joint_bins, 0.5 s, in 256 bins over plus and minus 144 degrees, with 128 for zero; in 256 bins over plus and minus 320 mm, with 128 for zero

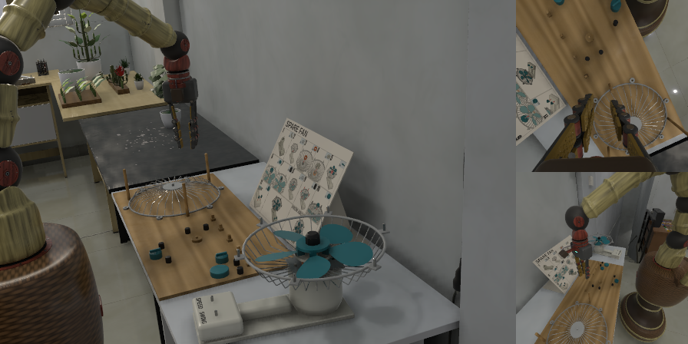R joints -37 16 25 81 0 57 152, 526 368 983, 0 -1 -100, -90 43 0, 28. Torso joints 169. Base. Camera 207 -1337 1476, 28 90 -33, 94 -32 -8

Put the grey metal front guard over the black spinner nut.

119 139 127 119 128 127 128 45 128 128 128 128
